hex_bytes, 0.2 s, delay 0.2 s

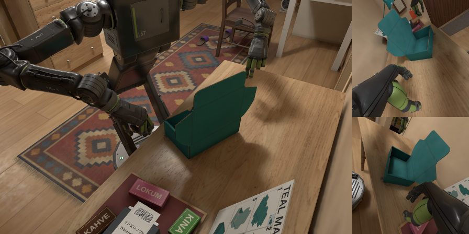R -143 610 614, -1 100 -1, 99 1 11, 29, tips 15 25 124, 24 69 126, 6 69 125, -10 40 66, -21 39 59. L 307 615 983, 0 100 -2, 33 2 94, 69, tips 15 -5 125, 24 -89 126, 7 -89 126, -10 -40 65, -21 -39 59. Base. Camera 752, -2 67 75, 100 3 0

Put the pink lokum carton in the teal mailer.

7D07DD81C7F680F7FFB0C80080080080080080080080080080080080080080080080D7C27F67EF7FD7FF47C8008008008008008008008008008008008008008008008E56A3850
